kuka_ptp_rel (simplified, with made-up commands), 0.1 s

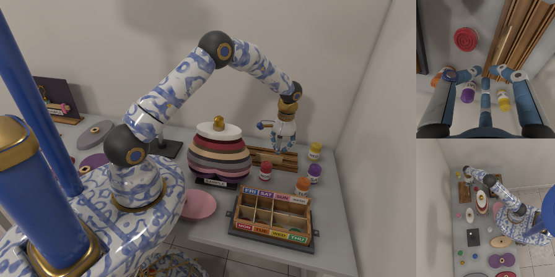R joints 14 51 -14 79 14 51 -41, 575 -210 119, 1 0 -100, 99 17 1, 17, tips 0 -16 146, 15 9 147, -14 9 147. Torso joints 578. Base. Camera -186 -475 740, 62 51 -60, 63 -78 -2

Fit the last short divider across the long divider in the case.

PTP_REL {A1 -0.08, A2 1.11, A3 0.91, A4 -1.39, A5 -0.86, A6 0.21, A7 -2.36}
GRIP(17.1)
